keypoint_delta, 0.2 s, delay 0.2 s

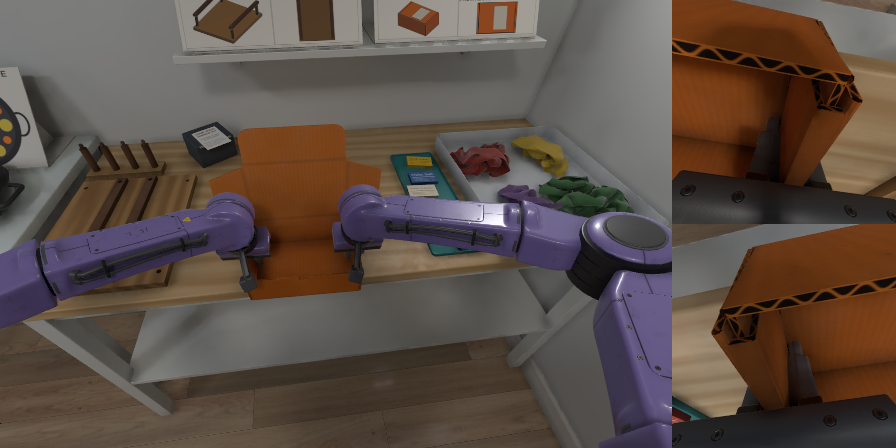R 38 559 462, -4 93 38, -99 1 -11, 13. L -181 560 441, -3 93 38, -100 0 -10, 14. Base. Head -7 46. Camera 1404, 0 72 70, 100 0 0

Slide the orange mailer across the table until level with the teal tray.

R501501500490500497510500499 L501500500504500501495500500 B523500501 E499500
